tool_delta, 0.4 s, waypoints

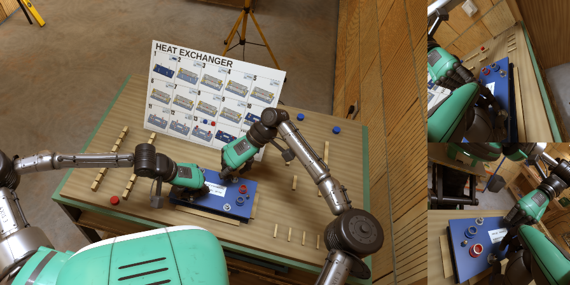R 93 816 477, -1 100 -1, -90 -1 -44, 10, tips 17 29 107, 18 65 107, 6 43 74, -10 40 66, -21 39 60. L -33 835 417, 1 100 1, -99 1 -17, 2, tips 17 -34 106, 18 -58 108, 7 -45 63, -10 -43 56, -22 -42 51. Base. Camera 907, 3 81 59, 100 -4 0

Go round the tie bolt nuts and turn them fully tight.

R500500512500500500501t500499500i500500500m500500500r500500500l500500500 L502501501500500501498t500482490i505521483m500501500r500500500l501501501 B500500500
